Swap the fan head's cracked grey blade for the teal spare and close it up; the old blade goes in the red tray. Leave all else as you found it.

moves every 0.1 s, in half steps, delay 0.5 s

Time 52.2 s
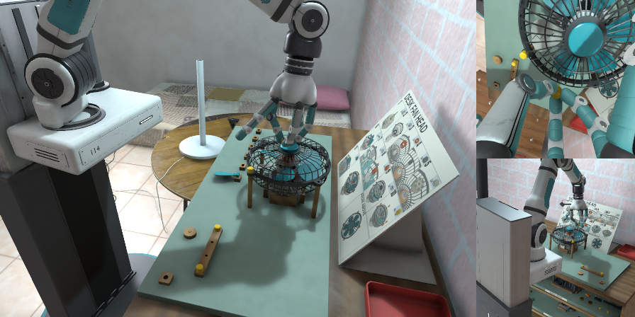C531 R523589412486598485571499429008t500490644i612463630m508510645r493511645l389464631e442479430

R420514424500504503500
R422524425500504503500
R426538430499504501500
R441562443499504501500
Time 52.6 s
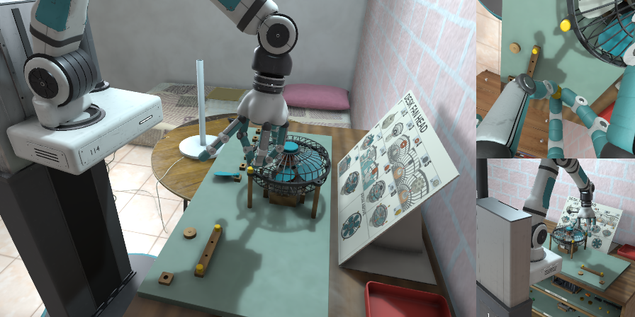C531 R505593395485598486568500426008t500490644i612463630m508510645r493511645l389464631e433475425

R457584461
R476598479
R490600492
R499580499
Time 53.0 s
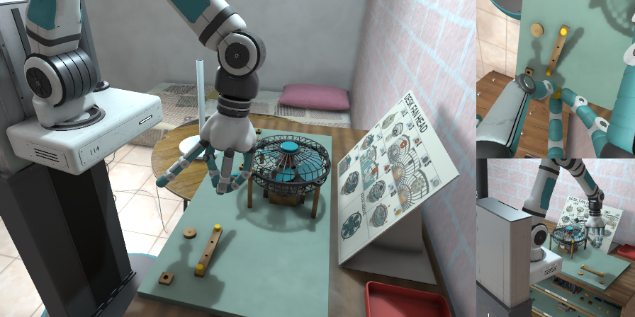C531 R488599378483598487565501424008t500490644i612463630m508510645r493511645l389464631e428474421

R499552501
R499524501
hold
hold
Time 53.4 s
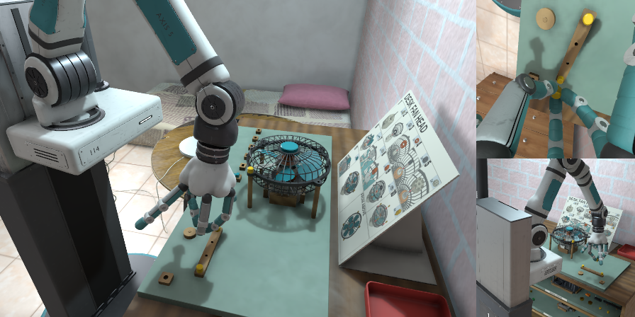C531 R483620373482597487564502423008t500490644i612463630m508510645r493511645l389464631e438479413

R497498500
R499502499
R506512500500502497500
R510520502499502496500
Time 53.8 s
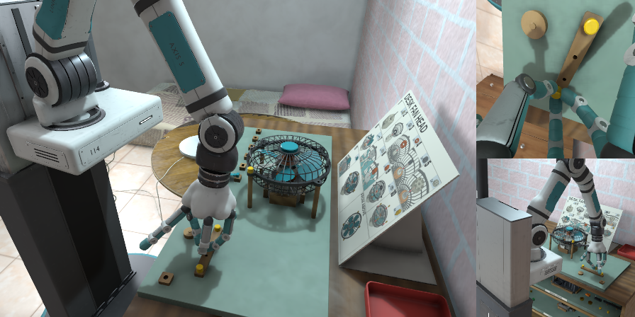C531 R483627373482597486564501424008t500490644i612463630m508510645r493511645l389464631e443483410

R506516503499500496500
R500508500
R497504500
R497504500
R497504500
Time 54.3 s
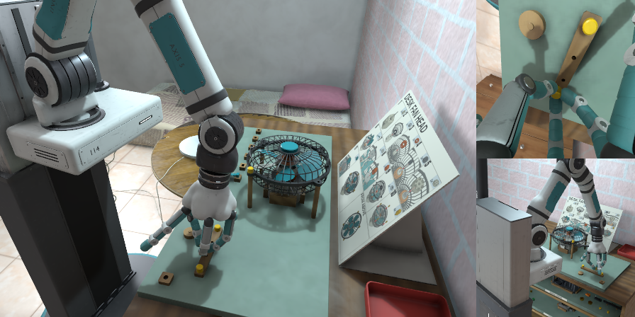C531 R484629373483598486564500423008t500490644i612463630m508510645r493511645l389464631e444484409

R497504500
hold
hold
Rt500522483m487482485r513481484
